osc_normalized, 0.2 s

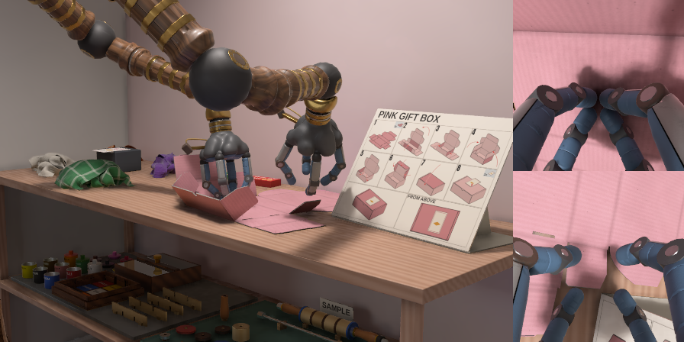R 732 -159 95, 21 45 -87, 88 -48 -3, 60, tips 0 -39 179, 40 0 179, 0 40 178, -39 -1 179. L 619 26 23, 1 -25 -97, -72 67 -18, 12, tips 0 16 178, 16 0 179, 0 -16 179, -16 1 178. Base. Camera -323 -1514 373, 55 82 -15, 83 -55 0

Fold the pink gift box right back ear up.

[0.016, -0.112, -0.157, 0.135, -0.115, 0.108, 0.39, 0.000, 0.000, 0.000, 0.000, 0.000, 0.000, 0.000, 0.000, 0.000, 0.000, 0.000, 0.000, -0.001, -0.002, 0.001, 0.000, 0.000, 0.000, 0.67, 0.000, 0.000, 0.000, 0.000, 0.000, 0.000, 0.000, 0.000, 0.000, 0.000, 0.000, 0.000, 0.000, 0.000, 0.000]
